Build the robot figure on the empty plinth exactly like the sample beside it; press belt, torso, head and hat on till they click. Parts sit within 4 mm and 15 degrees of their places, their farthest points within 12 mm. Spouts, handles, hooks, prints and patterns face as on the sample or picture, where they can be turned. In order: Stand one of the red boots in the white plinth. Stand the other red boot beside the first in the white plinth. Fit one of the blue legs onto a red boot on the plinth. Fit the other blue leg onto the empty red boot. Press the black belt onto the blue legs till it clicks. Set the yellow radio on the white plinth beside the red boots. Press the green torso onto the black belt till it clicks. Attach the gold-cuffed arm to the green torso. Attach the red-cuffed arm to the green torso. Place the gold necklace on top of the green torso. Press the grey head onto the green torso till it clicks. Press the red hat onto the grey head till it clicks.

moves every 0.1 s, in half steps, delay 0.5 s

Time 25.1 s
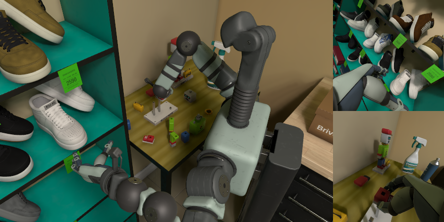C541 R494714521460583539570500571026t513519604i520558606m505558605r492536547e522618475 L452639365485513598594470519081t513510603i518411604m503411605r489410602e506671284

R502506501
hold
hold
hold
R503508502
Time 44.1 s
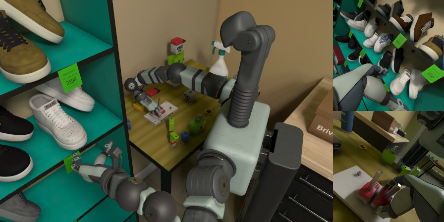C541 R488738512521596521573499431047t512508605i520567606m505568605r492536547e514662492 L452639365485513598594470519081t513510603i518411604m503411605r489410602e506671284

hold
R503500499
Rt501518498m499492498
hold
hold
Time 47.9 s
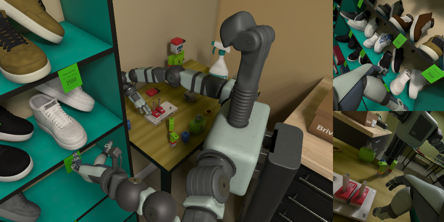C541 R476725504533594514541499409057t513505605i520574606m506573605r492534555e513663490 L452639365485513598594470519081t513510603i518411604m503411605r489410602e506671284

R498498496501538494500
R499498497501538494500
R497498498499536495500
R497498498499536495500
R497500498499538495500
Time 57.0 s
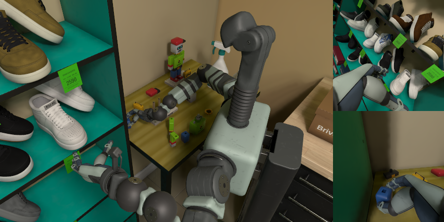C541 R453734494426564477471500596029t513519604i520559605m505560605r492534549e551677519 L452639365485513598594470519081t513510603i518411604m503411605r489410602e506671284

R577446555500472500500
R579456558500472500500
R579464558499474502500
R577476555499474502500
R570488551500476500500
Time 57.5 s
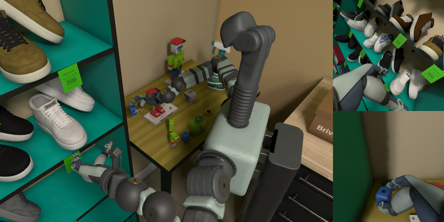C541 R464715502432564464454500589029t513519604i520559605m505560605r492535547e575666524 L452639365485513598594470519081t513510603i518411604m503411605r489410602e506671284

R559502542500482500500
R544514531500488500500
R529518517
R514514508
R504508500
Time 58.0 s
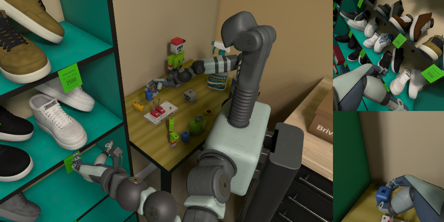C541 R485706517442564449434500575028t513519604i520559605m505560605r492536546e600664520 L452639365485513598594470519081t513510603i518411604m503411605r489410602e506671284

hold
R501500498
hold
hold
R501500498497502501500
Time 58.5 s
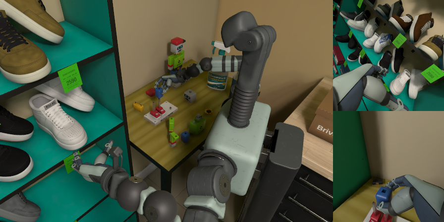C541 R494710523446564445428500570028t513519604i520559605m505560605r492536546e604664518 L452639365485513598594470519081t513510603i518411604m503411605r489410602e506671284

R500502496
R500506496497502501500
R501508498
R503510499
R503510499
R501508498
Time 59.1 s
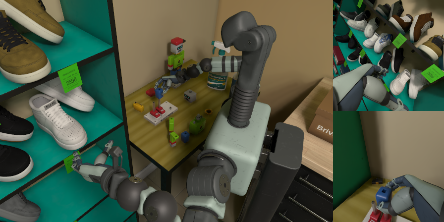C541 R493710523446563445429501571028t513519604i520559605m505560605r492536546e604664518 L452639365485513598594470519081t513510603i518411604m503411605r489410602e506671284

R501506498
hold
hold
Rt503518496
hold
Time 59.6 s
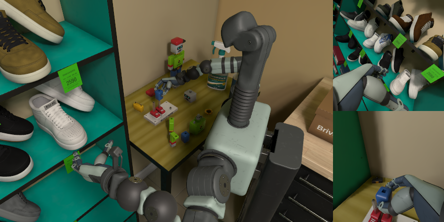C541 R493713523445563445430501571028t513519604i520559605m505560605r492536546e604664518 L452639365485513598594470519081t513510603i518411604m503411605r489410602e506671284

hold
hold
hold
hold
hold
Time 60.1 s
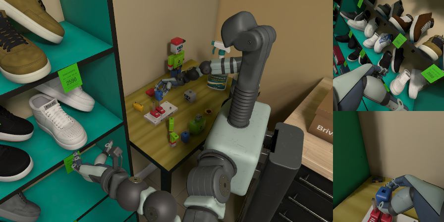C541 R493713523445563445430501571028t513519605i520559605m505560605r492536546e604664518 L452639365485513598594470519081t513510603i518411604m503411605r489410602e506671284

R502504497
R502512497
R502526497
R503538499
R503542499t501517495
R501542498
R502534497
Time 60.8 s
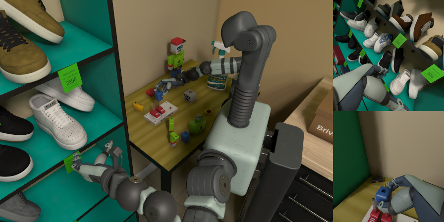C541 R493714523445563445430501571028t514519605i520560606m505560605r492536546e604665518 L452639365485513598594470519081t513510603i518411604m503411605r489410602e506671284

R502524497
R501518498
R501512498
hold
hold
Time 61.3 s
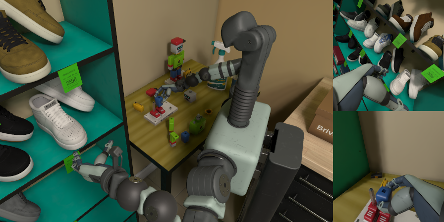C541 R493725523445563445429501571028t513519604i520560606m505560605r492536546e600666519 L452639365485513598594470519081t513510603i518411604m503411605r489410602e506671284

hold
Rt501509499i499495499m500496499
Rt500499500i500499500m500499500
Ri500501500m500501500
hold
Rt501500500i500501500m500501500
Rt500499500i500501500m500501500
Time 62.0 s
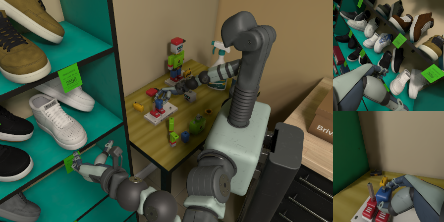C541 R493727523445563445430501571028t513519604i520560606m505560605r492536546e599666520 L452639365485513598594470519081t513510603i518411604m503411605r489410602e506671284

R501500498t500496500i500505500m500505500
Rt500496500
Rt500497500m500503500r500499502
Rt500499500r500499504
Rr500498506
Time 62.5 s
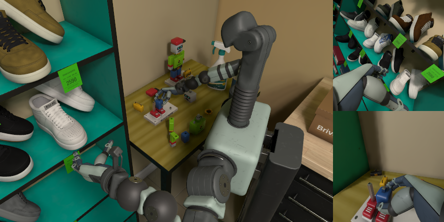C541 R493727523445563445430501571033t513516604i520561606m506562605r492536546e599666520 L452639365485513598594470519081t513510603i518411604m503411605r489410602e506671284

Rr500498505
Rr500499505
hold
Ri500499500
hold
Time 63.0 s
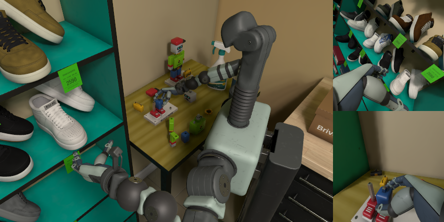C541 R493728523445563445429501571041t513513604i520566606m506566605r492535550e599666520 L452639365485513598594470519081t513510603i518411604m503411605r489410602e506671284

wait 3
R503498499
hold
R502498501502500501500
hold
R503498499
Re499494502
hold
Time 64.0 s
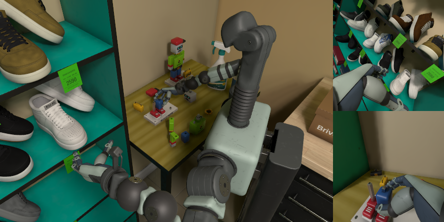C541 R493728523445563445430501571040t513513604i520565606m506566605r492534555e599666520 L452639365485513598594470519081t513510603i518411604m503411605r489410602e506671284

R502498501
hold
Re503504499
R503496499t500499500i500502500m500501500e504504500
R507492504501502498500t500498500i500503500m500502500e506500497
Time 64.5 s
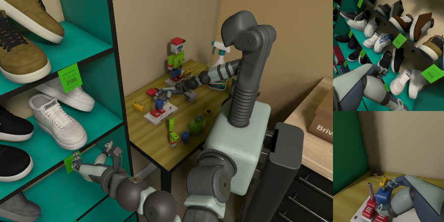C541 R493727523445563445430500571040t513513604i520565606m506566605r492534555e599665520 L452639365484513598594470519081t513510603i518411604m503411605r489410602e507671284

R511484509e512498495
R516474516e518498492
R520464526500502500500
R515460534504512498500e520500489
R504462537507522492500
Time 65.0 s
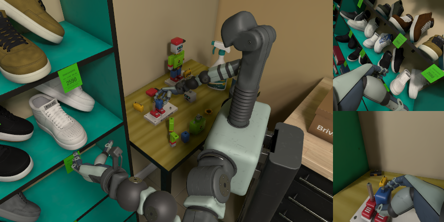C541 R494727524445563445430501571042t513512604i520567606m506567605r492534555e600666520 L452639365485513598594470519081t513510603i518411604m503411605r489410602e506671284

R499462525510528487500
R503462511509530484500
R508460495509532484500
R511460486508534486500
R514464476506534485500
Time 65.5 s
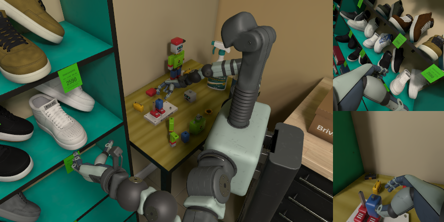C541 R497719531442566452436501577044t513511604i520568606m506568605r492534555e605666518 L452639365485513598594470519081t513510603i518411604m503411605r489410602e506671284

R516466470506532482500e466484515
R515470467506532482500e443474522
R514474464506532482500e423416520 Le501500498
R515478462504534481500e402368509
R527472462506542478500e378318491
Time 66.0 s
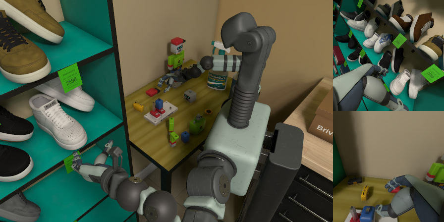C541 R499708530441578477465501594044t513511604i520568606m506568605r492534555e605664518 L452639365484513598594470519081t513510603i518411604m503411605r489410602e506671284

R542460469509552473500e359286463
R545458478510556476500e364300431
R533470468505546480500e381354418
R521488457500538481500e393404421
R518494457497534482500e410428421
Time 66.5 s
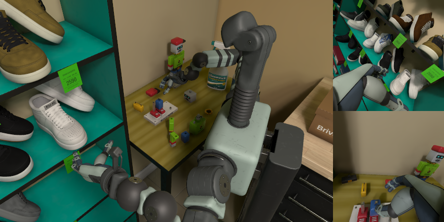C541 R498706519448584485481505598044t513511604i520568606m506568605r492534555e586649522 L452639365484513598594470519081t513510603i518411604m503411605r489410602e506671284

R519498460496534484500e423444422
R518498462493534484500e439456427
R517500459493534484500e447466432
R515502458493532484500e454476436
R517506459491532483500e460484442
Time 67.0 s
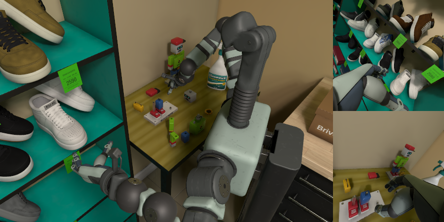C541 R507700511464593507521501598044t513511604i520568606m506568605r492534555e558613502 L452639365484512598594470519081t513510603i518411604m503411605r489410602e506671284

R516508461490532485500e465488449
R517512464489534487500e468492456
R519514465488534486500e470498464
R519518465487532487500e472508481
R518522462488532488500
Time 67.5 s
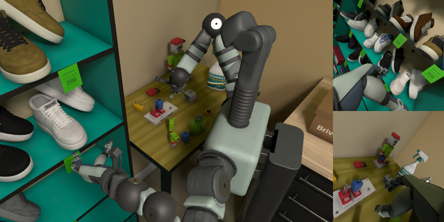C541 R511700501481598510550501587044t513511604i520568606m506568605r492534555e544605484 L452639365485513598594470519081t513510603i518411604m503411605r489410602e506671284

R520530458488530488500
R526546448491522492500
R530562441493514496500
R532572442
R528574449
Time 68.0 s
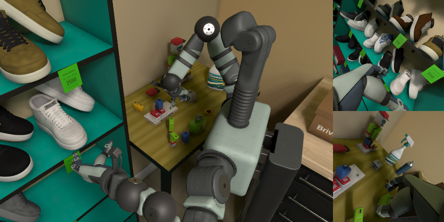C541 R516704491495600504573501568044t513511604i520568606m506568605r492534555e537605477 L452639365485513598594470519081t513510603i518411604m503411605r489410602e506671284

R521566461
R515554474
R511538486
R508522491
R505510496
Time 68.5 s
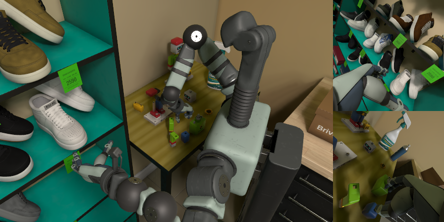C541 R523722475500600500581500559044t513511604i520568606m506568605r492534555e525616478 L452639365485513598594470519081t513510603i518411604m503411605r489410602e506671284

hold
hold
hold
hold
hold
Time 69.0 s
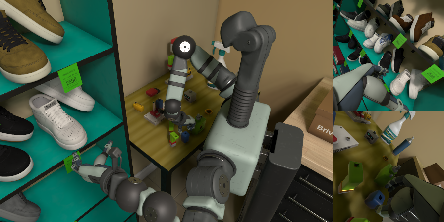C541 R525730472500600499581500559044t513511604i520568606m506568605r492534555e518623477 L452639365485513598594470519081t513510603i518411604m503411605r489410602e506671284

R502500504
R504500505
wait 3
R502508501
R503516499
R501528498
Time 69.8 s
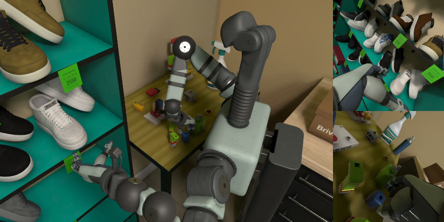C541 R525730472500600499581501559044t513511604i520568606m506568605r492534555e519623477 L452639365485513598594470519081t513510603i518411604m503411605r489410602e506671284

R500534500
R502532501
R503522499
R504510500
hold
hold
